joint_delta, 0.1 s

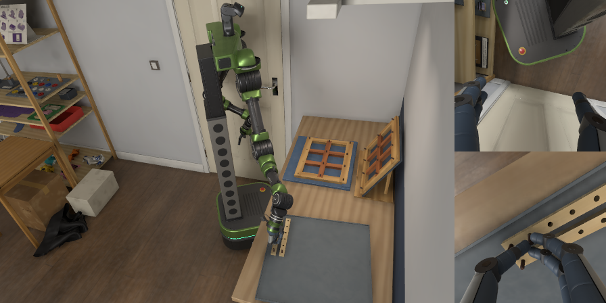R joints 87 29 60 -34 -66 -120, 52 -821 831, 0 1 -100, 76 65 1, 0, tips 0 -8 144, 12 9 147, -12 4 145. L joints -24 -41 103 1 -98 1, 89 215 685, 7 -3 -100, -92 39 -7, 126, tips 0 75 145, 12 -74 147, -12 -74 147. Torso joints 670. Base. Camera -142 -1860 2205, 2 80 -60, 98 -13 -13

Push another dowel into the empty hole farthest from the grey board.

R499486565515461461500t500505498i500493497m500498499 L501500500500500499500
